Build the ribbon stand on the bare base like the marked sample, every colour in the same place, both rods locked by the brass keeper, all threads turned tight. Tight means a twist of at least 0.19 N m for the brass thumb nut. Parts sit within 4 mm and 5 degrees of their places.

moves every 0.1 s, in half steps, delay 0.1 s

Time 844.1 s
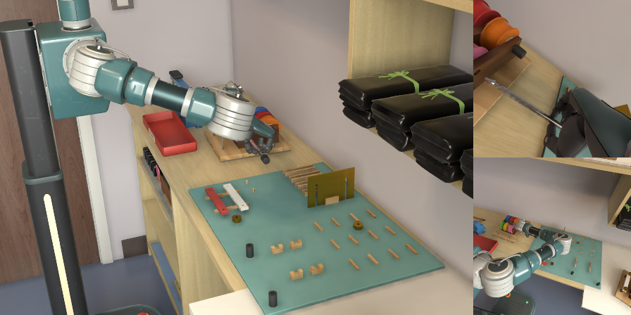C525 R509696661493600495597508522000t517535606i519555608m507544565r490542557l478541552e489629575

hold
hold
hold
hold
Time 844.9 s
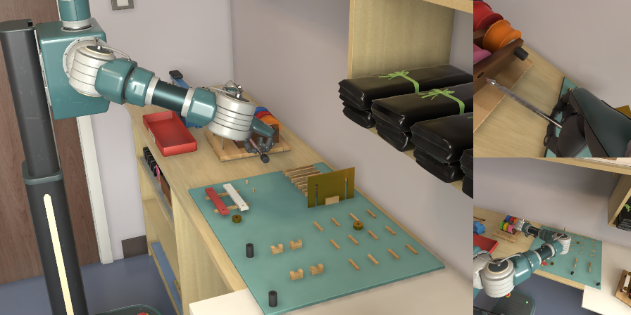C525 R508696662493600495597508523000t517535606i519555608m507544565r490542557l478541552e489629577

hold
hold
R498498504
R497498505498502499500
R496498507
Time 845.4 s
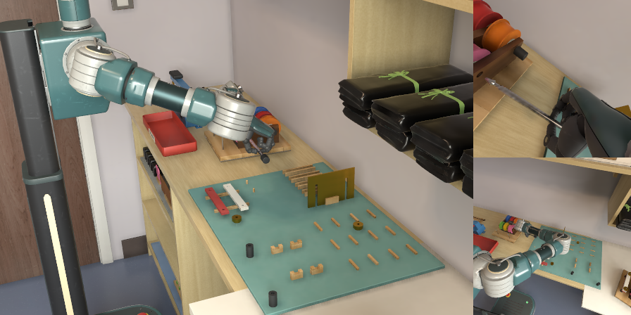C525 R508696662493600495597508523000t517535606i519555608m507544565r490542557l478541552e489629577

R496498507
R496500507498500499500
R496500507
R495498509
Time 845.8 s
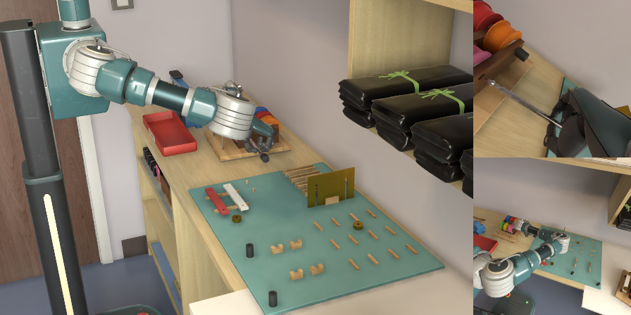C525 R508696663493600494597508522000t517535606i519555608m507544565r490542557l478541552e489629578

R495498509
R495498509
R495498509
R495498509t501503499
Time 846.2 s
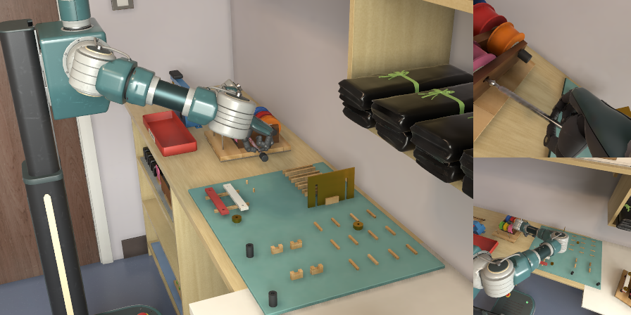C525 R508696665493600494597508522000t517535606i519555608m507544565r490542557l478541552e489630580

R495500511
hold
R496498504
hold
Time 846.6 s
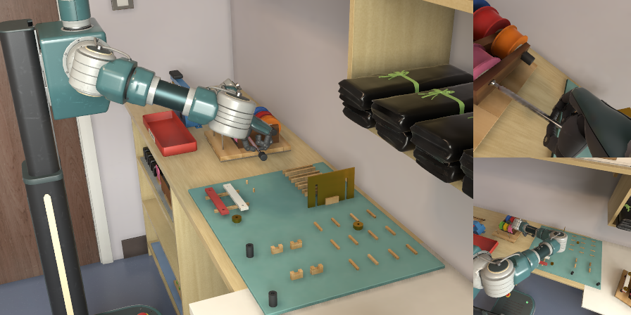C525 R507696666493600494597508522000t518535606i519555608m507544565r490542557l478541552e489630582

R497498501
hold
R496498507
R492498521
R489498530e503498530
